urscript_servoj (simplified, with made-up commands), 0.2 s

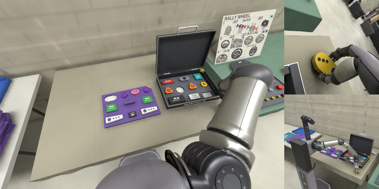R joints 112 49 -21 68 137 52 -49, 273 -599 23, 0 0 -100, -88 -48 0, 39, tips 12 12 104, 20 64 106, 5 64 105, -8 34 51. Torso joints 743. Base. Head -14 57. Camera 118 -20 663, 52 -13 -84, -25 -97 0
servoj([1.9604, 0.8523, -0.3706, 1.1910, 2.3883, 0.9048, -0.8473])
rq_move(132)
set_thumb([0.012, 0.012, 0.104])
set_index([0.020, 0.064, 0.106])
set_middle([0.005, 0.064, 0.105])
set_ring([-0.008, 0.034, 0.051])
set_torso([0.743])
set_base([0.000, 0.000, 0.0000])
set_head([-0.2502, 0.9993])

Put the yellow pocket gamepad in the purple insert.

servoj([2.1693, 0.7887, -0.4971, 1.3420, 2.3477, 0.9084, -0.8494])
rq_move(178)
set_thumb([0.014, 0.030, 0.101])
set_index([0.019, 0.055, 0.104])
set_middle([0.005, 0.056, 0.102])
set_ring([-0.008, 0.034, 0.050])
set_base([0.000, 0.000, -0.0001])
